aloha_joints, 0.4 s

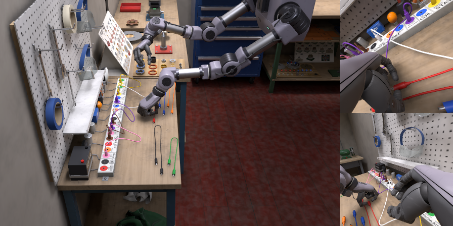R joints 50 -3 58 54 -75 -12, 692 -40 178, -17 69 -71, 87 44 21, 22, tips 15 28 124, 22 65 125, 5 65 125, -11 40 66, -27 38 60. L joints 45 -8 41 -14 -55 13, 702 199 1, -9 2 -100, -99 -8 8, 10, tips 16 -29 108, 22 -64 109, 5 -43 74, -11 -40 66, -27 -38 59. Torso joints 523. Base. Camera 811 1647 1000, -12 -82 -56, -99 14 0
[0.785, -0.138, 0.715, -0.243, -0.959, 0.231, 0.10, 0.016, -0.029, 0.108, 0.022, -0.064, 0.109, 0.005, -0.043, 0.074, -0.011, -0.040, 0.066, -0.027, -0.038, 0.059, 0.866, -0.055, 1.019, 0.938, -1.313, -0.214, 0.23, 0.015, 0.028, 0.124, 0.022, 0.065, 0.125, 0.005, 0.065, 0.125, -0.011, 0.040, 0.066, -0.027, 0.038, 0.060, 0.523, 0.000, 0.000, 0.000]

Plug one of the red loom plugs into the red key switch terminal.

[0.781, -0.136, 0.710, -0.243, -0.950, 0.231, 0.10, 0.016, -0.029, 0.108, 0.022, -0.065, 0.110, 0.005, -0.043, 0.074, -0.011, -0.040, 0.066, -0.028, -0.037, 0.059, 0.865, -0.055, 1.021, 0.938, -1.314, -0.213, 0.24, 0.015, 0.028, 0.124, 0.022, 0.066, 0.126, 0.005, 0.065, 0.125, -0.012, 0.040, 0.066, -0.027, 0.038, 0.060, 0.523, 0.000, 0.000, 0.000]
